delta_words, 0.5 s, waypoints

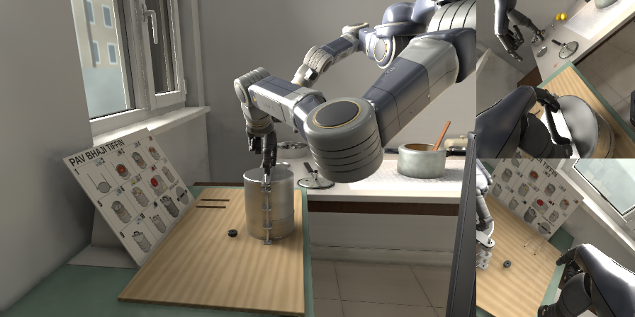R 131 180 1049, 0 100 0, -99 0 12, 51, tips 15 3 124, 15 95 126, 6 43 75, -10 40 67, -21 39 60. L 68 236 828, -1 100 1, -19 1 -98, 66, tips 15 -7 124, 24 -85 125, 6 -91 126, -10 -43 56, -22 -42 51. Base. Camera 429, -1 25 97, 100 5 0

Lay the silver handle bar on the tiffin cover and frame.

R left 69 down 37 near 65 ccw 17 close 22t500514500i500484500m500500500r500500500l500500500 L left 1 up 36 near 1 tipaway 0 open 21t500510500i499485500m501492500r500501504l501502505 B500500500
